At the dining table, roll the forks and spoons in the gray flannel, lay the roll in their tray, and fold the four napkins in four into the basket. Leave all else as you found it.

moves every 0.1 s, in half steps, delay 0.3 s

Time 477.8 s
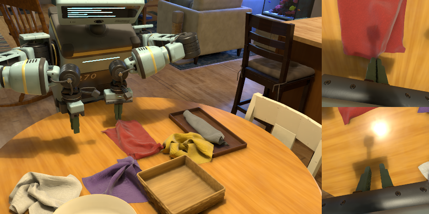C528 R427666503500600500551500414022e350610494 L462676544498600499406498467002e533600574

L538472519497488512500
L538478519497488512500
L538482519497488510500e543496560
L536488518498490508500
L531490515498492506500
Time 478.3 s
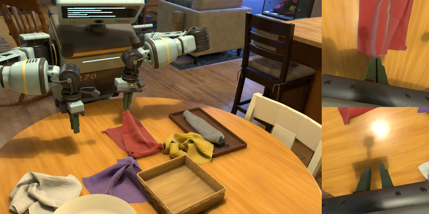C528 R427666503500600500551500414022e350610494 L471665549489599494410488459002e545597587

L524496511499494504500
L519498507499496504500
L509500505499498502500
hold
hold
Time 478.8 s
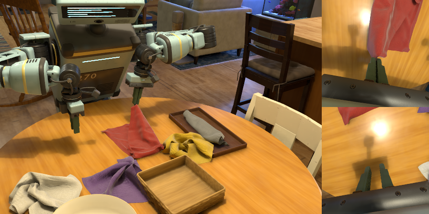C528 R427666503500600500551500414022e350610494 L480662553483598490415480451002e554598601

hold
hold
R514504516 L507500504499492504500
R529508531 L516502509500486508500
R540512544 L525504513501480511500
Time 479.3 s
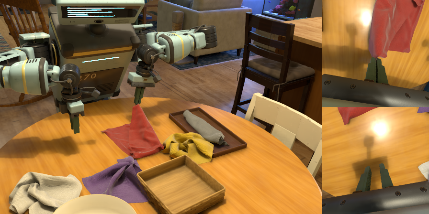C528 R427666503500600500551500414022e350610494 L481662554482598490415480451002e555599602

R546516552 L529506514501474513500
R549520555e567498490 L530510512501472513500
R548524553 L530512512503472513500
R544526550 L528514512503470513500
R540528544 L526514509504470514500
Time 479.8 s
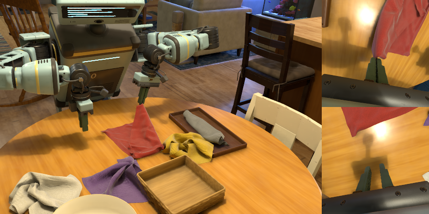C528 R435669511500600500551500414022e360611492 L486662556477596487425474439002e559602611

R535526539500500500500 L523516506505474512500
R529524531 L519514505504478509500
R521520522 L513512504502484507500e502504521
R513514514 L508510502501488504500
R506506508 L504504499
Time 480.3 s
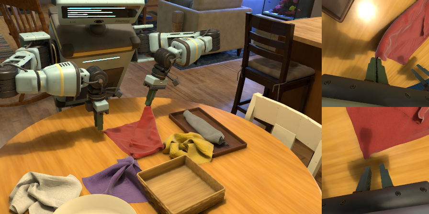C528 R446675524500600500551500414022e376613491 L493666559469594483447468421002e563608624

R501502502
L500500500502500501500
hold
hold
R504506501
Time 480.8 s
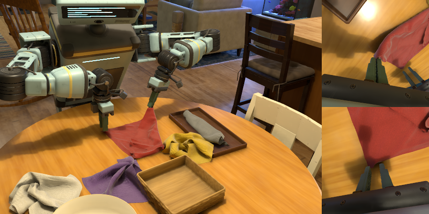C528 R449679528500600500551500414022e381615491 L495668560468593481456467417002e564609628

R505514504
R507518504
R507520504
R507518504
R505516504
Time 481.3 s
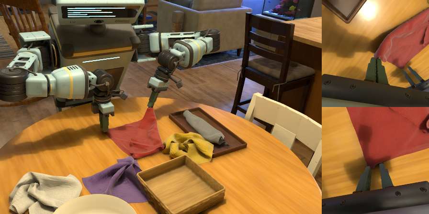C528 R450680528500600500551500414022e382616491 L495668560468593481456468416002e564609627

R503512503
R503510503
hold
hold
hold
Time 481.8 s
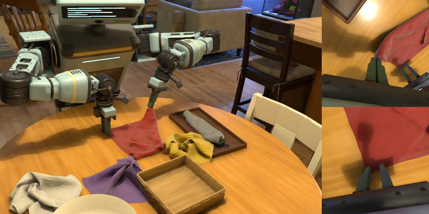C528 R451684529500600500551500414022e384618491 L495668560468593481456468416002e564609627

R500508500500500500496
Re502496501
R500506500500500500496
hold
R500506500500500500496
hold
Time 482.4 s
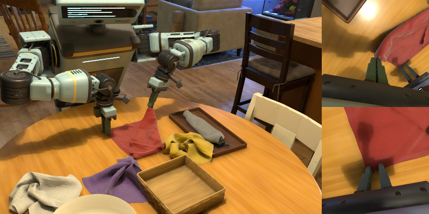C528 R452684529500600500551500414018e385618491 L495668560468593481456468416002e564609627

R500506500498500499497
hold
R501508498500500500497
hold
hold
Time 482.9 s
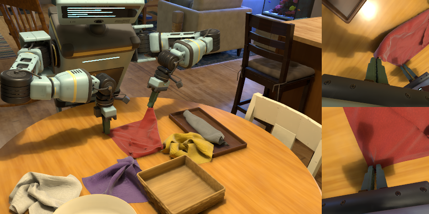C528 R452684529500600500551500414007e385617491 L495668560468593481456468416002e564609627

hold
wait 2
R499486498 L501488496502492501500
R495462496 L502474492505486504500
R493438496 L501460488507480504500
R491426495502500501500 L500452485509476507500
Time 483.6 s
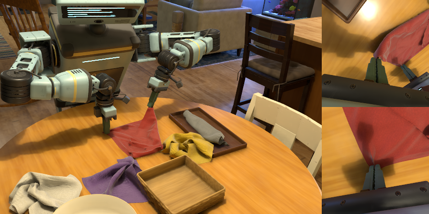C528 R452684529500600500551500414002e385617491 L495668560468593481456468416002e564609627

R488422492504500501500 L498446485512474508500
R485422487505500504500e479458502 L496444484514474510500
R482422484505500504500 L495444482514474510500
R482424483505500504500 L493444481514472510500
R483424481505500504500 L491444481514474510500e490468485
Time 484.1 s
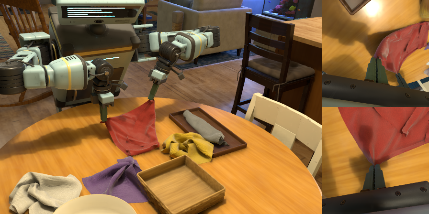C528 R449666528500600502551502414002e381610492 L495656556466593483477474406002e563604626

R483424479505500504500 L490442483512474510500
R483424481505500504500e481462509 L492440483514474510500
R483424481505500504500 L494438486514474510500
R486424484507500504500 L493436488514476508500
R487424486509500507500 L493436488515478506500
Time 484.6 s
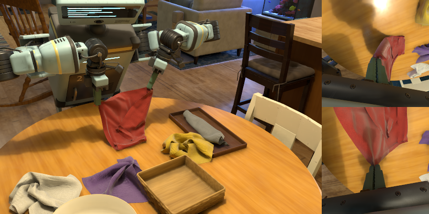C528 R445646522496600507551508414002e375601493 L493640551462591485503485401002e561597622

R487422486509500507500 L495434488515478506500e489486478
R487420486509500507500 L496432491515478506500e489484480
R489422489509500505500 L496432493515480506500
R491426489509500505500 L496432493513480506500
R491434489507500504500e509470513 L496438493512482503500e487486480
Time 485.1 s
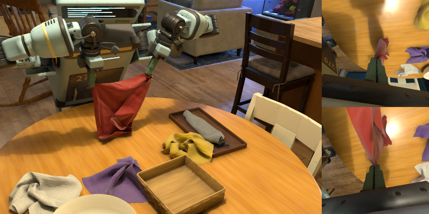C528 R441625518492599514550516415002e372592495 L492623548458590488525499403002e557590617

R494442492507500506500e508468515 L497446495512484503500
R496456493e504466516 L499460496510488503500
R497468495503500503500e498468516 L501470498506492502500
R499482498e495480511 L498484499
hold
